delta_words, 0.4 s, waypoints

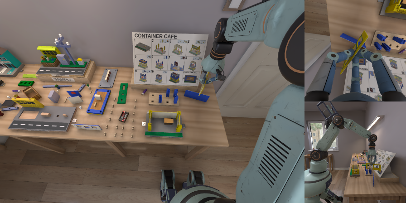R 263 492 436, 2 100 -1, -91 2 41, 1, tips 0 -11 147, 6 5 145, -5 4 146. Base. Camera 1448, 0 84 54, 100 0 0

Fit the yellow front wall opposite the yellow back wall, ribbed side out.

R left 80 up 1 near 91 tipnear 1 cw 29 tipright 1 close 1t500510495i490493493m510493493 B500500500
